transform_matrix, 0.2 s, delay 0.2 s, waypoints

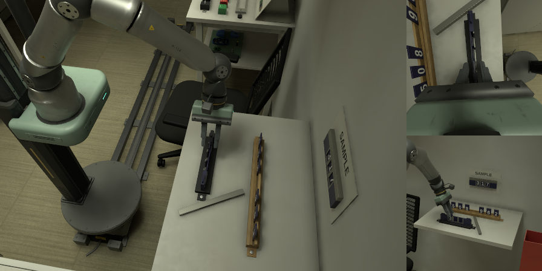R 581 -101 67, 0 -42 -91, -100 -1 0, 26. Base. Camera 650 -625 785, -10 60 -79, 99 17 0
matrix: 0.011 -1.000 0.004 0.581 -0.908 -0.012 -0.420 -0.101 0.420 0.001 -0.908 0.067; gripper: 0.026
base: 0.000 0.000 0.000

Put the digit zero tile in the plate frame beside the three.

matrix: 0.011 -1.000 0.004 0.590 -0.908 -0.011 -0.418 -0.101 0.418 0.001 -0.908 0.094
base: 0.000 0.001 0.000
